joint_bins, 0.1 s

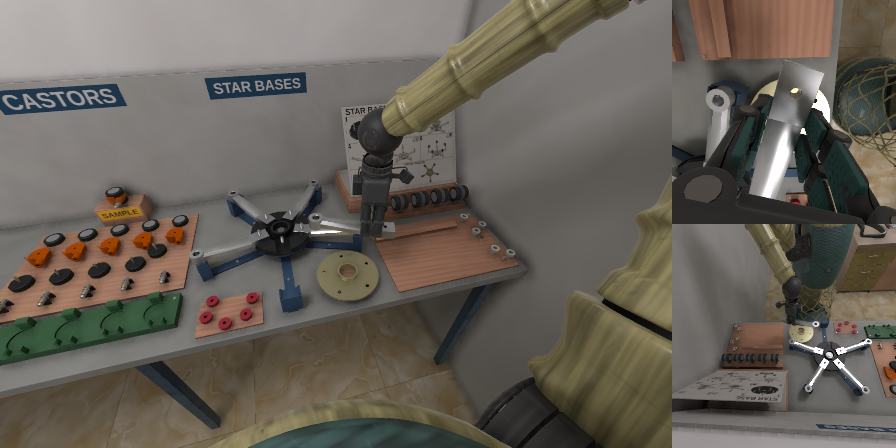R joints 163 32 6 129 -48 -46 -28, 551 -317 181, 0 0 -100, -88 47 0, 35. Torso joints 577. Base. Head -24 42. Camera 127 -35 625, 68 -30 -66, -40 -91 0

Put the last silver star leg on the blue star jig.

124 129 134 126 127 125 117 45 128 128 128 128 128 128
